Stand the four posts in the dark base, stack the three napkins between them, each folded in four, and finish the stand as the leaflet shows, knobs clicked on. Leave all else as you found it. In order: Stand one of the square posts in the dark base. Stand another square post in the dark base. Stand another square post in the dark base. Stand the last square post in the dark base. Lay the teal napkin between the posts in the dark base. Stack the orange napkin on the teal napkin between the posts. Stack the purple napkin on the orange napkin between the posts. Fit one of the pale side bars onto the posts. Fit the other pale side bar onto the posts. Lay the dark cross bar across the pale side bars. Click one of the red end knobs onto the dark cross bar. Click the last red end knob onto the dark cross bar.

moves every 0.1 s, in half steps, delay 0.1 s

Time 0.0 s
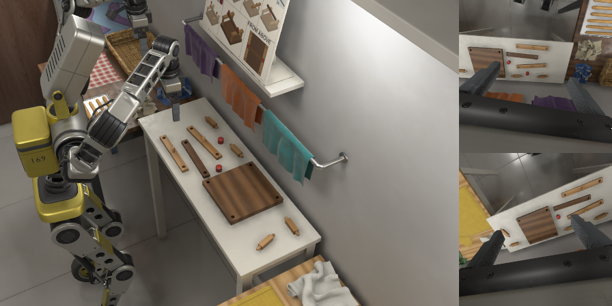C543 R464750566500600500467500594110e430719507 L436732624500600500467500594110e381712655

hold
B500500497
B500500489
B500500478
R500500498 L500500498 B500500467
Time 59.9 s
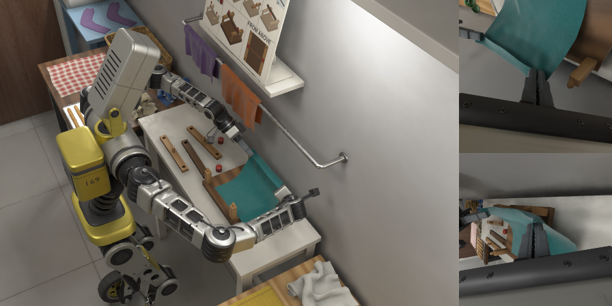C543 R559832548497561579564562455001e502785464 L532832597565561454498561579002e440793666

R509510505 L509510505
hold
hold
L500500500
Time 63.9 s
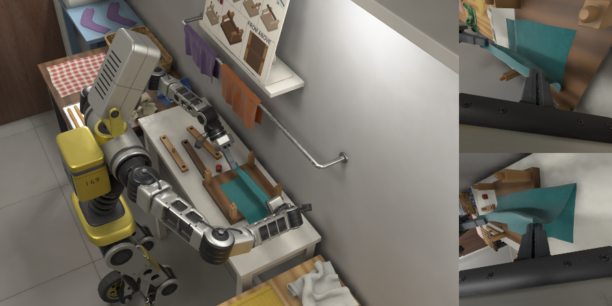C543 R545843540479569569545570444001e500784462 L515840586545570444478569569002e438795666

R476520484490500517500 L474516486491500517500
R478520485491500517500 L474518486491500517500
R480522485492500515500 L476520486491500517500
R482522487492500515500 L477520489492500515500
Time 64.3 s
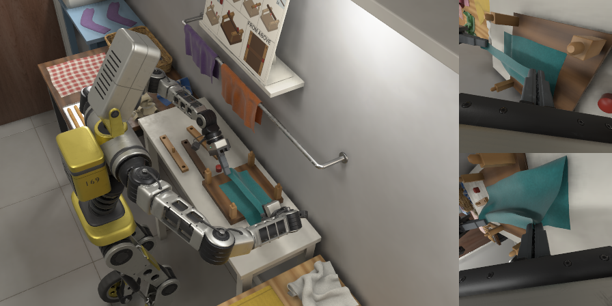C543 R540847537469570564536571439001e501785463 L509844583536571439469571563002e437798666

R484522488492500513500 L481520489494500513500
R486522488492500511500 L485520492495500509500
R491518491495500507500 L489518494495500507500
R495512495497500506500 L492512499497500506500
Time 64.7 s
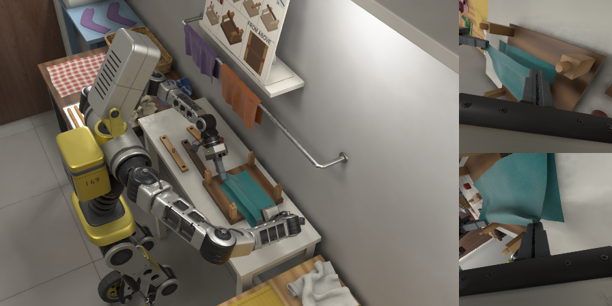C543 R536852534462571560529571436001e501786464 L505848580530570435463571560002e437801665

R498506498 L496506499499500504500
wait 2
R500500498
hold
R500502498 L500502502
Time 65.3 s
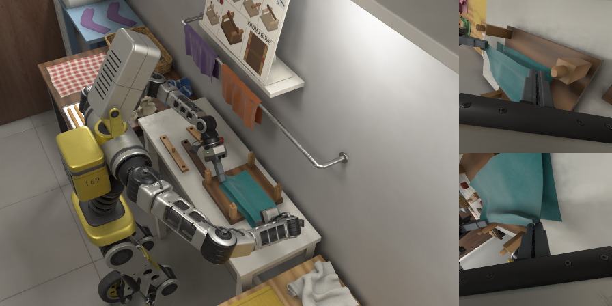C543 R536853534461570560528571435001e502787464 L505850580528570435461571559002e437802665

R500504498 L498504502
R498508498 L496506501
R496510497 L496508501
R496510497 L496510499
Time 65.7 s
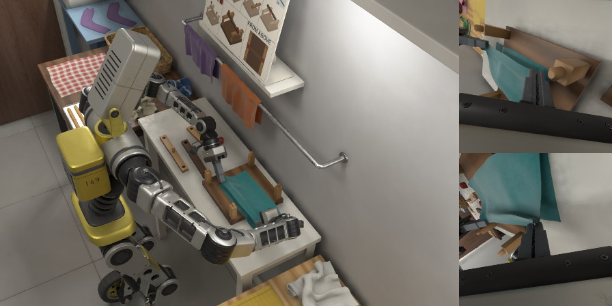C543 R535855534461570560528571435001e502787464 L504851580528570435461571559002e437803665

R496510497498502500500 L496512499
R494510497 L496512499
R494510497 L496510499
R496508497 L496508499
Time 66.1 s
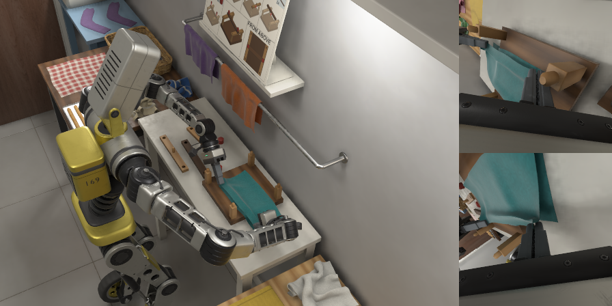C543 R534857533462571559528570434001e501787464 L503853580528570435461571559002e436804665

R498506500
L498502502
hold
hold
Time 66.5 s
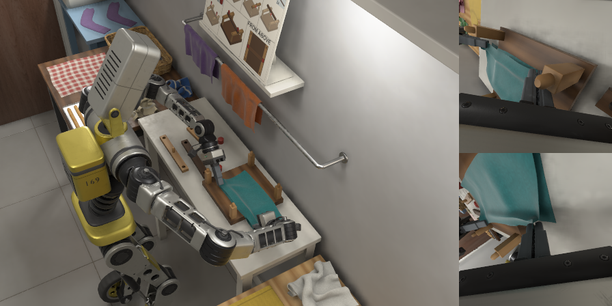C543 R533858533462571559528570434001e501788464 L503854580528570435461571559002e436805665

L500500500
R500500498500500500512 L500500500500500500512
hold
hold
hold
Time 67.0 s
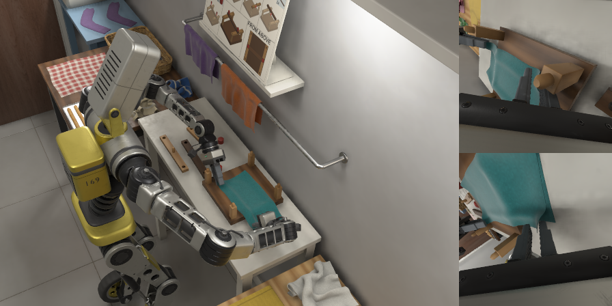C543 R533858533462571560528570434013e501788464 L503854580528570435461571559014e436805665

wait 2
R502498498 L500500502
R503498496 L497500506
R505498495 L497496510
R505498491 L494494511
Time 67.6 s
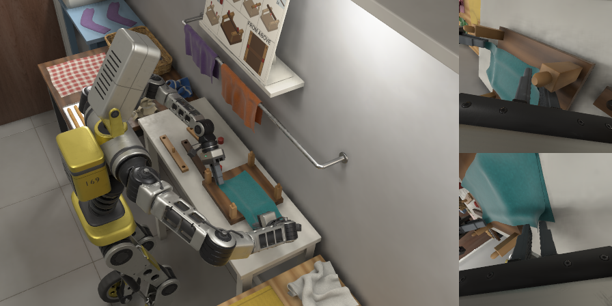C543 R534858533462571559528570434013e501788463 L503854580528570435461571559014e435805665

R506494489 L494490515
R506492487 L493486521
R508490485 L495482523e490480515
R510488483 L495478523e490478515
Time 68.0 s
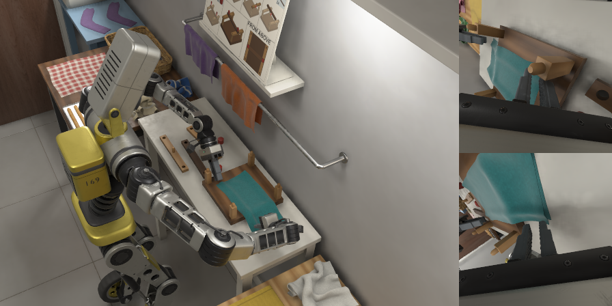C543 R535856530462571559528570434013e501787463 L501851584528570435461571559014e433803667

R514482484 L496468528e486482516
R516476486e502488500 L495460532
R520470489 L498454530
R522468491 L500456528
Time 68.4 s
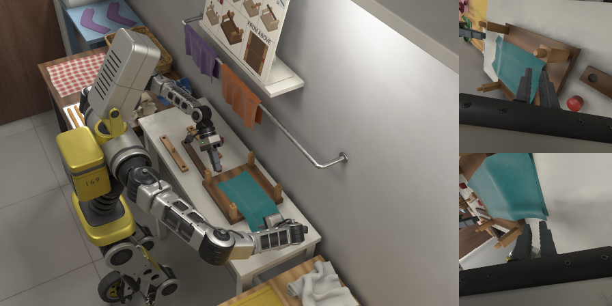C543 R538852527462571560528570434013e500786463 L500844591529570435461571559014e430799671

R519474493 L501462524
R515480494 L499474518
L499486508
hold
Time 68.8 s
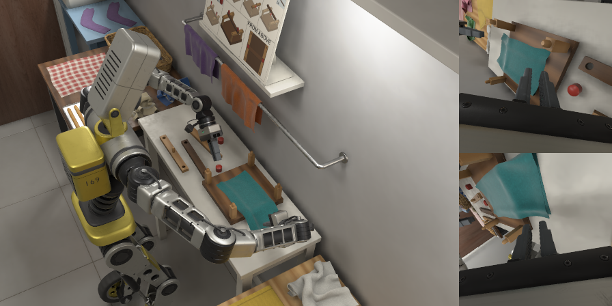C543 R542847525462571560528570434013e501784463 L500837595528570435461571559014e427795674

hold
hold
R501500504496498497520 L499496508503500496530
R501500508495498495500 L493492517505500491500
R502502512491500493500 L490488529509500483500
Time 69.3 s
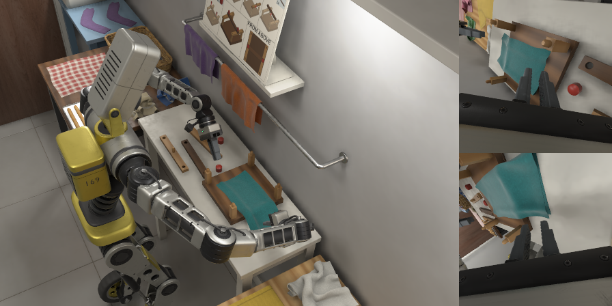C543 R542847525462571559528569434033e502784464 L500836596529571435462570560018e426795674

R502504512489500492500 L487486536511500479500
R504504517487500490500 L484482540514500476500
R504506517485500490500 L486480544516500472500
R502508516485498490500 L485478546516500472500
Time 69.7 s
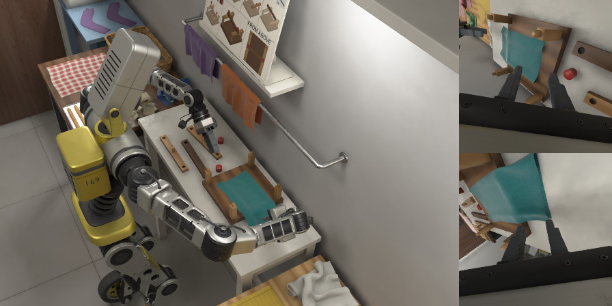C543 R543847528466578553532562429033e502783464 L497833603540570441473570566044e418792679

R504508515485498490500 L486478544516500472500
R504508515485498490500 L488478543516500472500
R504508515486500488500 L488478541516500472500
R504508513486500488500 L488476541516500472500
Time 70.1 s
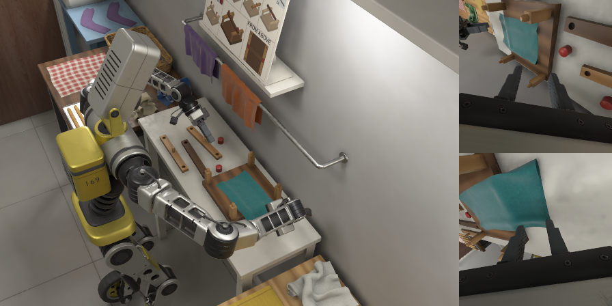C543 R543849532472586543538551423033e504783466 L494828613555567450488566574044e405790682

R503508510485500490500 L488476541516500472500
R503510510485498490500 L490476539514500472500
R505510511485498490500 L493474535514500472500e449486503
R505510509483500490500 L493474535516500472500
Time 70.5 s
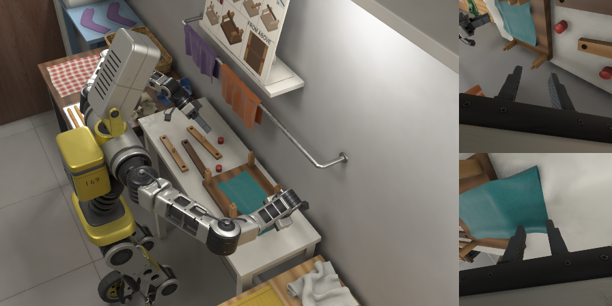C543 R544851534479592533542539418033e505782468 L492823622569559457501558581044e393789684

R503510508484500488500 L493474535516500472500
R503508508486498488500 L493474533514500472500
R505508507485498490500 L493472533516500472500
R506510503485498490500 L495470532516500472500
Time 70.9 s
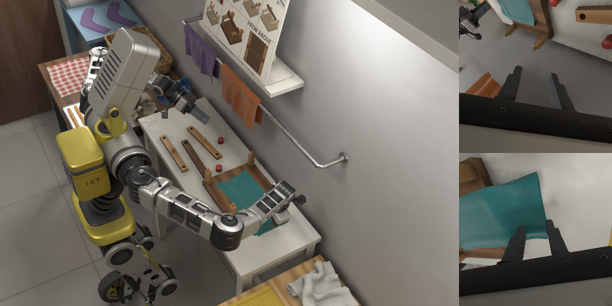C543 R545853536487597522545525415033e507781471 L491817629580547463513547587044e383786684

R504510503485500490500 L497470532514500472500
R501510504489500492500 L497470532514500472500
R503510505495500495500 L495470532516500472500
R504512503 L498470530516500472500
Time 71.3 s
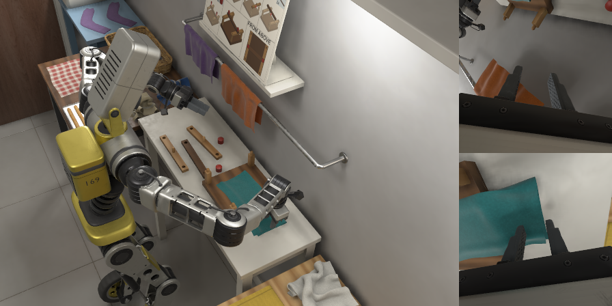C543 R546855537493599511547513413033e510780474 L490811636589533468521533592044e375785682

R502514502 L498470528514500472500
R501514504 L498470526514500474500
R501512504 L499472524514500476500
R500512502 L501474520511500477500
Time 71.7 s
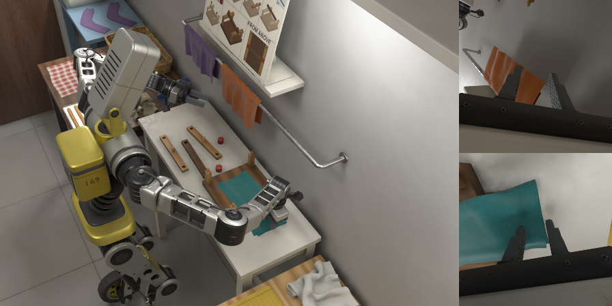C543 R547858538494599511547512413033e510781476 L489804642594517470527517595044e369786681

R500512502 L501476520511500479500
R502510502 L501478518511500479500
R502508500 L502482514509500483500
R500506500 L501488510506498489500
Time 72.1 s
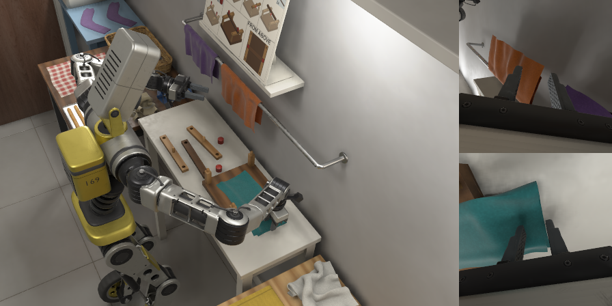C543 R547860538494599511547512413033e511782477 L489799647596505471529504596044e366792679

L501492504
hold
hold
hold
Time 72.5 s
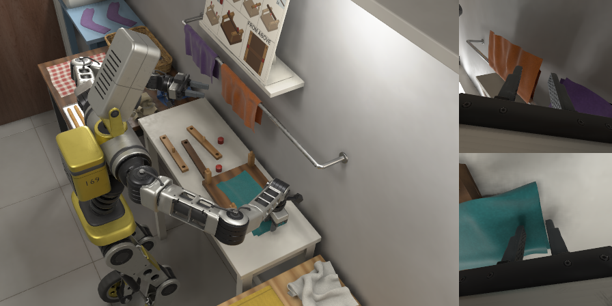C543 R547861538494599511547512413033e511783477 L489797648596500472528500596044e366795678

hold
R500504500498500500500
R500506500
R500506500
R500506500
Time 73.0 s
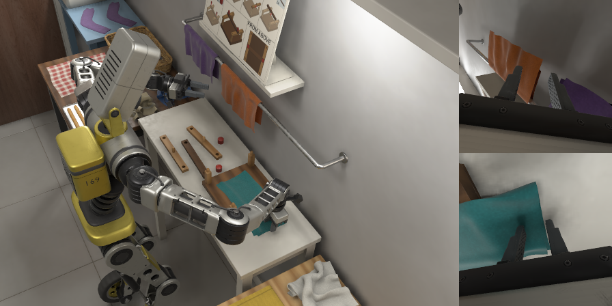C543 R547862538494599510547511413033e511783477 L489797648596500472528500596044e366795678

R500506500
R500504500
R500504500
R500504500
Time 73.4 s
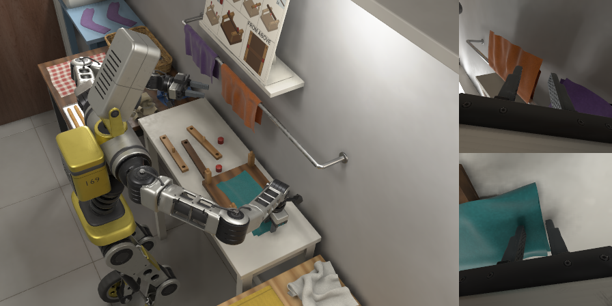C543 R547863538494599510547511413033e511783477 L489797648596500472528500596044e366795678

R500504500
R500504500
R500506500
R500508500
R500500500
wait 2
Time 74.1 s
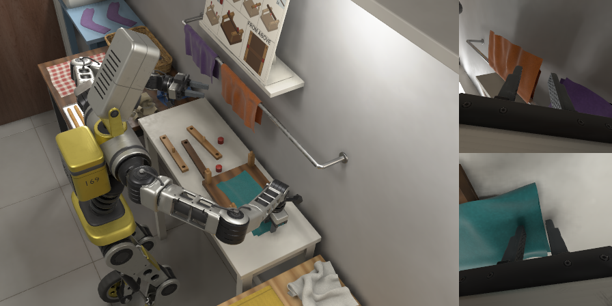C543 R547863538495599510547511413033e511783478 L489797648596500472528500596044e366795678

hold
hold
hold
R500502500
R500504500
hold
R500506500
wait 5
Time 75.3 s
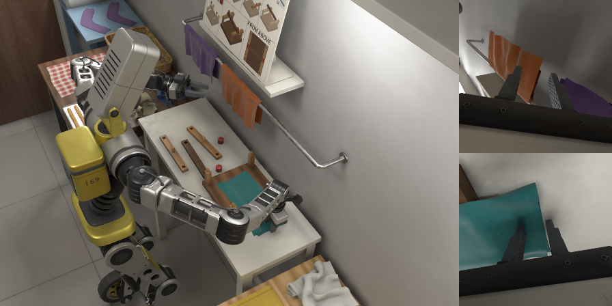C543 R547863538495599510547511413033e511783478 L489797648596500472528500596044e366795678

hold
R500506502502500500491
R497506504
R495506505502500502491
R495504507
R495504509500500500492
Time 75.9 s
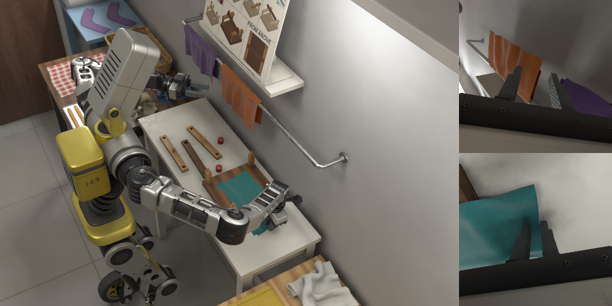C543 R547863539495599510547512413018e511783478 L489797648596500472528500596044e366795678

R494504511
R495504507500500500496
R497504506
R497504504502500502497
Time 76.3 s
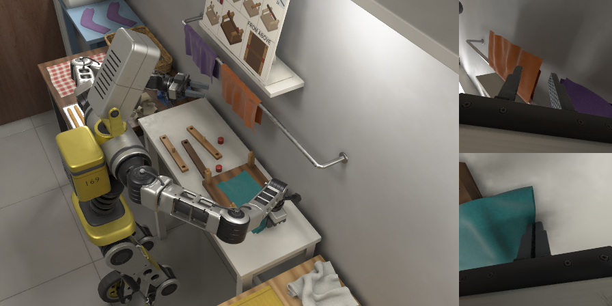C543 R546864540495599510547511412003e512783478 L489797648596500472528500596044e366795678

R497504504
R498504502500500500500
hold
hold
